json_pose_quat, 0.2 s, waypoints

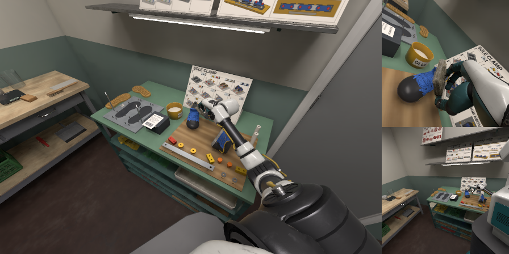R 585 -435 137, 36 -3 -93, 93 2 36, 34, tips 17 21 124, 25 80 126, 6 59 121, -10 43 56, -22 42 51. Base. Head -30 45. Camera 65 -46 670, 61 -35 -71, -50 -87 0
{"arm": {"position": [0.585, -0.435, 0.137], "rotation": [0.143, 0.690, 0.700, 0.118], "gripper": 0.034, "thumb": [0.017, 0.021, 0.124], "index": [0.025, 0.080, 0.126], "middle": [0.006, 0.059, 0.121], "ring": [-0.010, 0.043, 0.056], "little": [-0.022, 0.042, 0.051]}, "base": [0.000, 0.000, 0.000], "head": [-0.524, 0.785]}

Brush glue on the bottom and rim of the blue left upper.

{"arm": {"position": [0.593, -0.419, 0.133], "rotation": [0.109, 0.799, 0.572, 0.151], "gripper": 0.019, "thumb": [0.020, 0.047, 0.116], "index": [0.022, 0.054, 0.120], "little": [-0.021, 0.041, 0.052]}, "head": [-0.522, 0.784]}
